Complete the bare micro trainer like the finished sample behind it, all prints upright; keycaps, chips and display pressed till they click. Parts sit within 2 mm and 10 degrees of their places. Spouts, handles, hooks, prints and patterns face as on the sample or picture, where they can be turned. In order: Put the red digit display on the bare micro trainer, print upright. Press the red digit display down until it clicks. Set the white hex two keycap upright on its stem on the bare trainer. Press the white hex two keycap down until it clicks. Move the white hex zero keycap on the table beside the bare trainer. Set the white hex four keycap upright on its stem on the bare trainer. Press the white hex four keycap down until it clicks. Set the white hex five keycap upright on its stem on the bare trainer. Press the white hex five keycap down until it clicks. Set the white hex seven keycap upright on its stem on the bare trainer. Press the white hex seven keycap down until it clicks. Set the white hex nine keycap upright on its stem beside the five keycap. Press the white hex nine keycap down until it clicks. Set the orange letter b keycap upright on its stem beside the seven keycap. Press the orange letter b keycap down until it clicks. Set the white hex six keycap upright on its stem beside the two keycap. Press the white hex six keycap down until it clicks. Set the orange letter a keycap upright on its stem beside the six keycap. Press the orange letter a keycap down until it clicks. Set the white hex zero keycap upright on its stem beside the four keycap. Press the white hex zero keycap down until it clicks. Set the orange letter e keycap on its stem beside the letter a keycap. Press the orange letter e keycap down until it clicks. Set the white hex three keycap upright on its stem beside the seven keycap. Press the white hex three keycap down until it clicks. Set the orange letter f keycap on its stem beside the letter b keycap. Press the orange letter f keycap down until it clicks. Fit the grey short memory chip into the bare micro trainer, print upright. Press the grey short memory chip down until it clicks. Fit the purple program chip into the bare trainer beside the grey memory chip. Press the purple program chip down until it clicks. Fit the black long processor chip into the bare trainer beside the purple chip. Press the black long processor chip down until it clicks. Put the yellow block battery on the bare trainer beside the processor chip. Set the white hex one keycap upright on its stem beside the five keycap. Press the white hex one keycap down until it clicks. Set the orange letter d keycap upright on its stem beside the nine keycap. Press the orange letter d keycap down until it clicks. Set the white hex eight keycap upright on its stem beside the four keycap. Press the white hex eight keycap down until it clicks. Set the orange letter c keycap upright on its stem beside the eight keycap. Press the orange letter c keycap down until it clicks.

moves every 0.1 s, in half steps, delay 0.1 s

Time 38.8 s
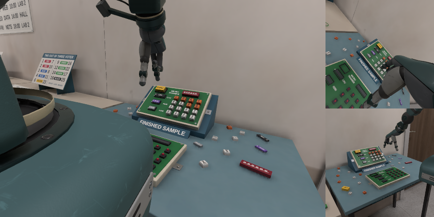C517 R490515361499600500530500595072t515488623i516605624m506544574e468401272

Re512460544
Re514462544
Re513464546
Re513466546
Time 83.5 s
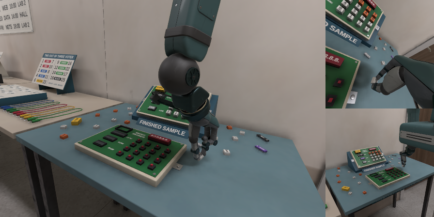C517 R525558343501600498580500560006t515530625i516558626m507544573e512419329

R375464478494470495500
R358486476494464495500
R366500478494464495500
R387506481495466496500
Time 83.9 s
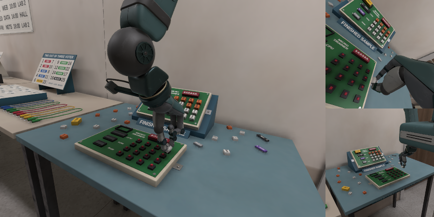C517 R501552338506600495565500576006t515530625i516558626m507544573e506415336

R426516489497476496500
R461524494498488499500
R485520499
hold
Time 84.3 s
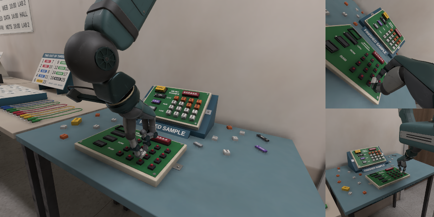C517 R488554336509599494554500584006t515530625i516558626m507544573e500424345

R497502501500500500500
hold
hold
hold
R508490497500504500500
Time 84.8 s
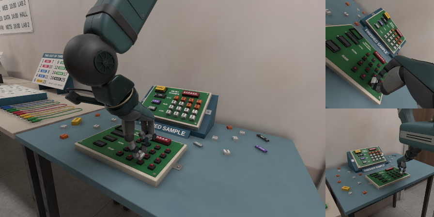C517 R487556336509599494554500584006t515530625i516558626m507544573e499426346

R520482494500508500500
R547484485500518500500
R575494478500526500500
R603500470500534500500
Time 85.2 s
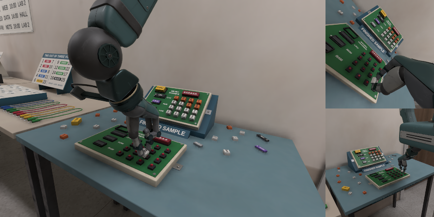C517 R490553335508599494557500582006t515530625i516558626m507544573e502422342

R617508465500536500500
R602528467500530500500
R574548475500520500500
R541552484500510500500
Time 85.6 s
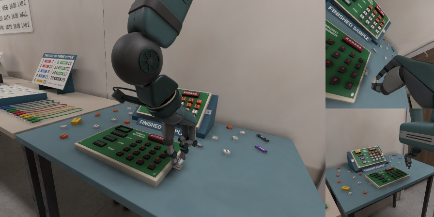C517 R512556329506599492576500565006t515530625i516558626m507544573e514419327

R518540491501504498500
R504520495
R501506498500500500500
hold
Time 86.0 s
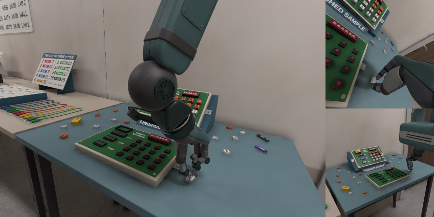C517 R518564327506599492579500561006t515530625i516558626m507544573e518427324

R500500500500500500500
hold
R500504500
R500508500
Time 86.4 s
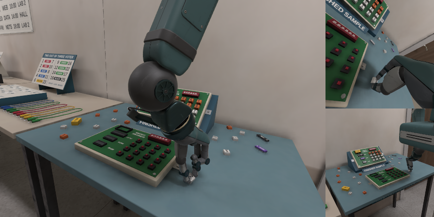C517 R518564327506599492579500561006t515530625i516558626m507544573e518427324

R500512500
R500510500
hold
hold
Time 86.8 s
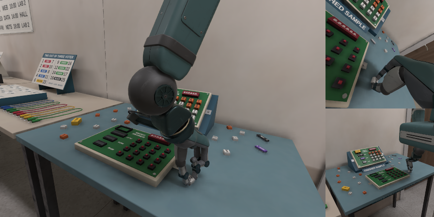C517 R518566327506599492579500561006t515530625i516558626m507544573e518429324

R500500500
hold
hold
hold
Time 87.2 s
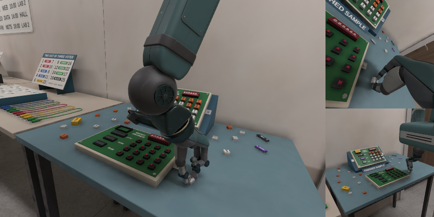C517 R518565327506599492579500561006t515530625i516558626m507544573e518429324

hold
R500500500
hold
hold
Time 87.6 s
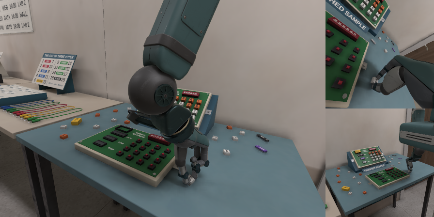C517 R518565327506599492579500561006t515530625i516558626m507544573e518428324

hold
Rt500502500i500499500
Rt500501500i500499500
Rt500498500i500502500
Rt500496500i500504500
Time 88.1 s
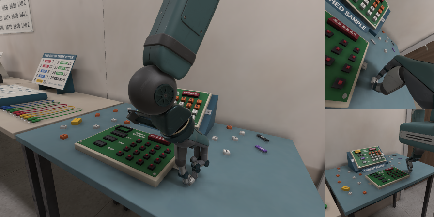C517 R518565327506599492579500561006t515530625i516559626m507544573e518428324

Rt500492499i499511499
Rt500492499i499511499m500500501
Rt500497500
Ri500503500
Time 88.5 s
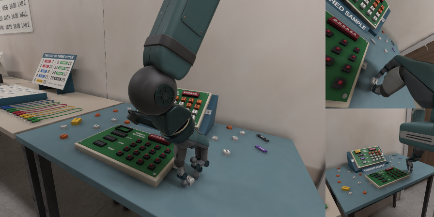C517 R518565327506599492579500561017t515523624i515567625m507543573e518429324

hold
Rt500501500
R501488498t500501500
R501464498
R501452498
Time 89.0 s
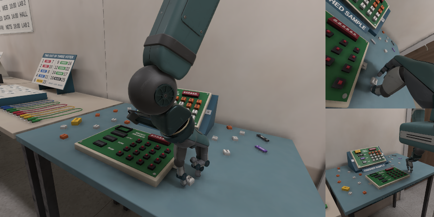C517 R518565327506599492579500561019t515523624i515570625m507543574e518428324

R500468500
hold
hold
R500500500
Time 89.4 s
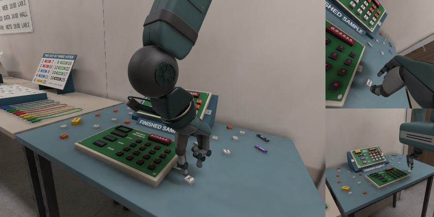C517 R518558327506599492579500561018t515524625i515570625m507543574e517421323

Rt500502500i500499500
R500502500m500500499
R500506500m499500500
Ri500499500m500500499
Rt500501500i500499500m500500501
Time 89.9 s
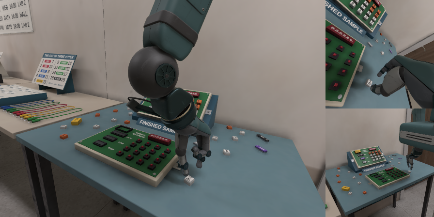C517 R518559327506599492579500561016t515525624i515570625m506543574e517422323

Ri500499500m500500499
Ri500499500m500500501
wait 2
R499506502497492496500
R496512503493486492500
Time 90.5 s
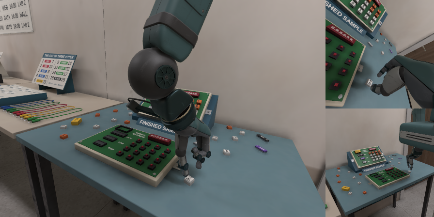C517 R518559327507599491579500561015t515526625i515568625m506543574e517422324

R494522504491480491500
R492530503490480493500
R495528502494486495500
R497520501
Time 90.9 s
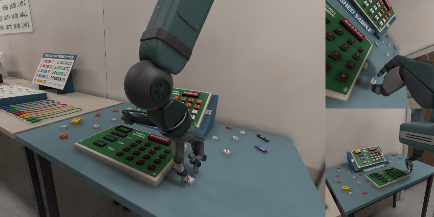C517 R517563327513598487571500570015t515526625i515568625m506543574e517427326

hold
hold
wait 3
R503500499500502500500t500505500i500495500
R503500499502502501500
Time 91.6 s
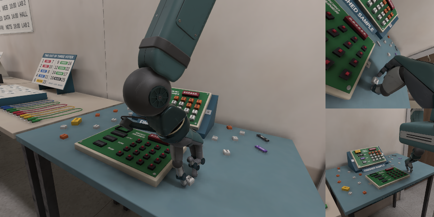C517 R517566327514598486569500572015t515526625i515568625m506543574e517430326

Rt500505500i500495500
Rt499505500i500495500
Rt499504500i500495500
Rt500505500i501495500
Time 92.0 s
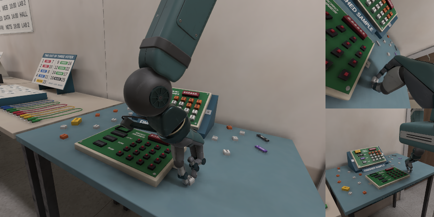C517 R517566327514598487570500571007t515532625i515563626m506543574e517430326

Rt500501499i500498499
Rm500500499
hold
Ri500499500m500500498
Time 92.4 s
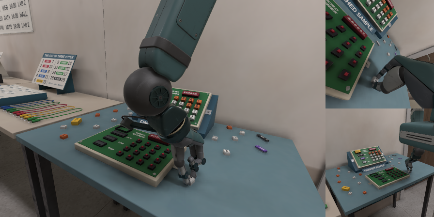C517 R517566327514598487570500571005t515533624i515561625m506543574e517430326

hold
hold
hold
R500496500
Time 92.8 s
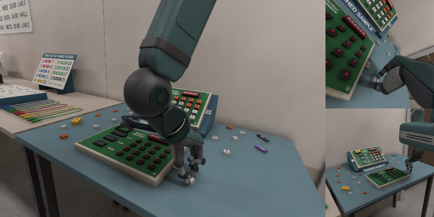C517 R517566327514598487570500571005t515532624i515561626m507544573e517430326

R498490499t501501500
R493474501
R483456503500496500500
R459442511499492502500t500502500
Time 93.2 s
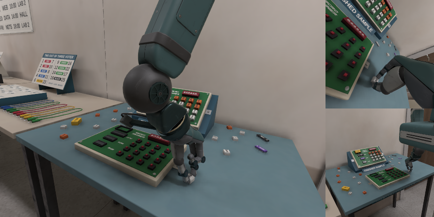C517 R516563327514598487570500571005t515532624i515561626m507544572e516428326

R434440517501486503500
R407458527503478504500
R394482531503474504500
R399500529504474506500
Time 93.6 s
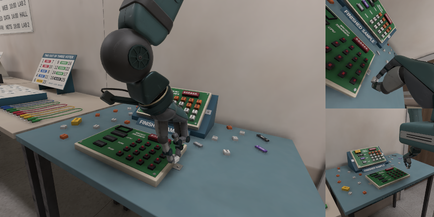C517 R504552330514598489563500578005t515532625i515561626m507544572e510419333

R418506523503478504500
R449516513503486504500
R474522508
R492518503
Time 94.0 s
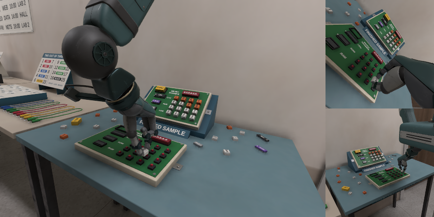C517 R488553335513599493550500586005t515533625i515561626m507544572e500424345

R497506501500498500500
hold
hold
hold
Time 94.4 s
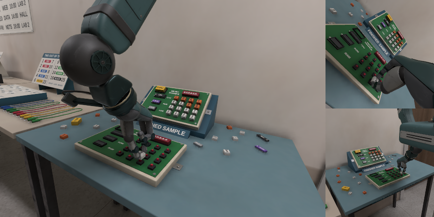C517 R487556335513599493549500587005t515533625i515561626m507544572e499427346

R500504500
R499508502
R499512502
R500514500
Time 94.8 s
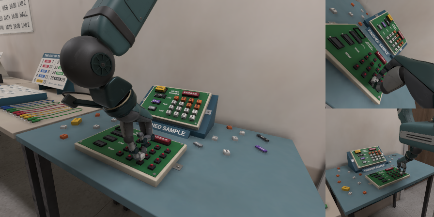C517 R487557336512599493549500587005t515533625i515561626m507544572e499428347

hold
hold
R500500500
hold
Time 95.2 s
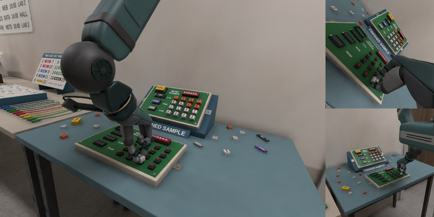C517 R487558335512599493549500587005t515533625i515561626m507544572e499429347

Rt500501500
Ri500499500
Rt500499500i500501500
Rt500497500i500503500
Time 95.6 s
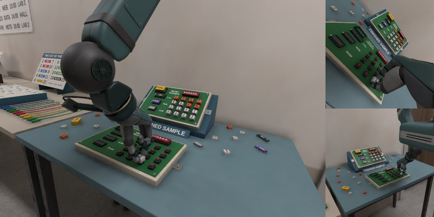C517 R487558335512599493549500587005t515532625i515561626m507544572e499430347

Rt500494500i500506500
Rt500490500i500511500m500500501
Ri500508500
hold
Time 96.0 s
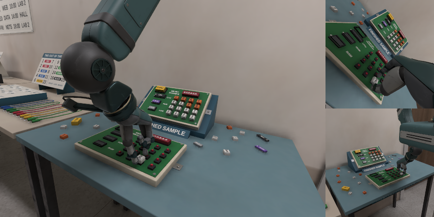C517 R487558335512599493549500587017t515525625i515569626m507544573e499430347

Rm500500501
hold
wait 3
R500492500
R498484499499502502500
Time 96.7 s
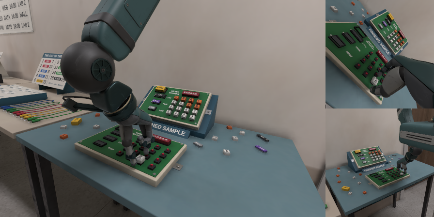C517 R487558335512599493549500587021t515522625i516571626m507543574e499430347

R497480496503510508500
R495482493506522516500
R491488487509540527500
R486496482512554535500
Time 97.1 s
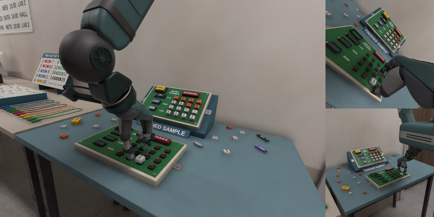C517 R486554335504600495558502581021t515521625i516572626m507543574e499425346

R486500482511552532500
R489500486508540524500
R495504491505524513500
R499510497
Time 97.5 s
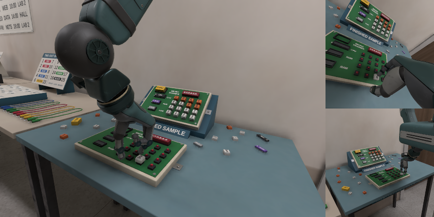C517 R482554332485599503579510561021t515521625i516572626m507543574e501424344

R500518500
R500522500
R499524497
R497528496i499502500
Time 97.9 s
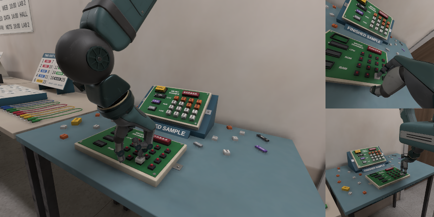C517 R483556332484599505581510557020t515521625i516570625m507543574e502427344

R495526497
Ri498504502
Ri498505502
Ri498506503
R494524495i498507503
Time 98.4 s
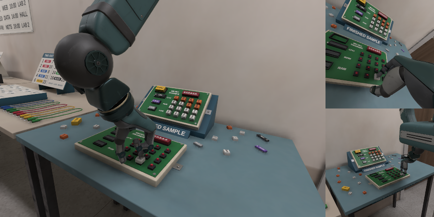C517 R483557332485599507581508557020t515521625i516568624m507543574e502428344

Ri498508503
R494522495t500504500i499502502
R494508495i499502501
R495494496m500500499
R495482497t500503500i500499500
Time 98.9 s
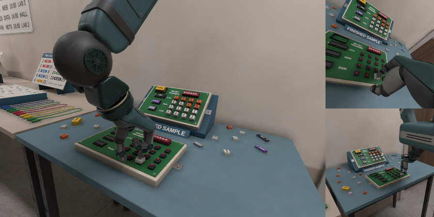C517 R483556332485599506581509557017t515525625i516570626m507543574e502428344

R502474501499502502500t500501500i500498500m500500501
R523480507504510502500
R552492516509522500500
R584500525515536501500
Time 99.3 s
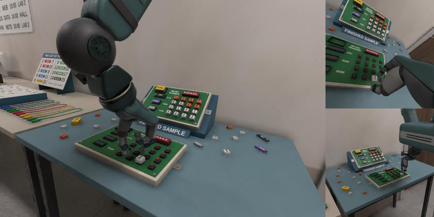C517 R484553332484598506583510555015t515526625i515568626m507543574e502422342

R609502532521544501500
R623502535524546500500
R631500536528546498500
R636500536528542498500
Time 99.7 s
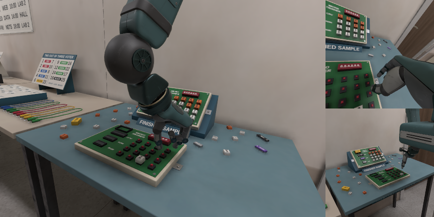C517 R507553340488596526596504527015t515526625i515568626m507543575e509419334

R638502537528540498500
R635502538530538497500
R629504535530534497500
R611514531523526498500
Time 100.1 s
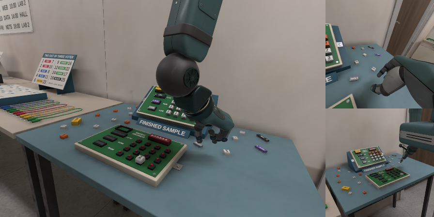C517 R535553350500588548600501500015t515526625i515568626m507543575e514420327

R589526523517518497500
R554534512510510498500
R525534503
R507522499
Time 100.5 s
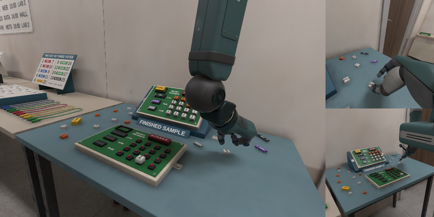C517 R551558355506582556599501488015t515526625i515568626m507543575e517427325

hold
hold
R500500500500500500500
hold
R500500500
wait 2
R499504502
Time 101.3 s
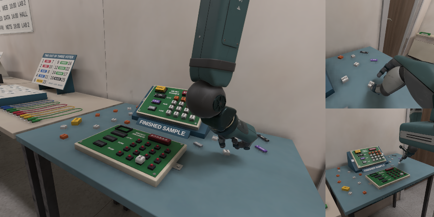C517 R551560355506583556599500488015t515526625i515568626m507543575e518430325

R500508504
R501516507503500499500
R500522509
R501526512
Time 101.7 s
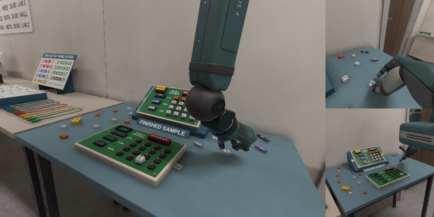C517 R551561355507582557599500488015t515526625i515568626m507543575e518432325

R503524512
R502518510500498500500
R499512506
hold
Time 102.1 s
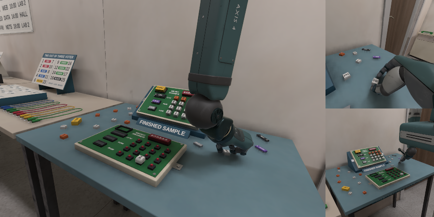C517 R552566358506582557599500489015t515526625i515568626m507543575e517437326

R500502500
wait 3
R502500501t499505500i500494500
R502498501498498499500
Rt499506500i500493500
R501500498497498501500t500506500i501493500
